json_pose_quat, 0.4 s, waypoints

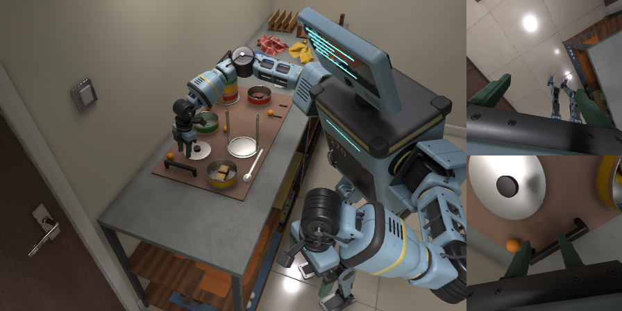R 580 -446 89, 15 6 -99, -30 95 1, 46. L 498 340 358, 0 0 -100, 0 -100 0, 110. Base. Camera 779 627 1077, -27 -67 -69, -92 40 -4
{"right": {"position": [0.580, -0.446, 0.089], "rotation": [0.081, -0.152, 0.985, 0.016], "gripper": 0.046}, "left": {"position": [0.498, 0.340, 0.358], "rotation": [0.002, 1.000, 0.000, 0.000], "gripper": 0.110}, "base": [0.000, 0.000, 0.000]}

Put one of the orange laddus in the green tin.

{"right": {"position": [0.622, -0.515, 0.082], "rotation": [0.121, -0.041, 0.992, 0.002]}}
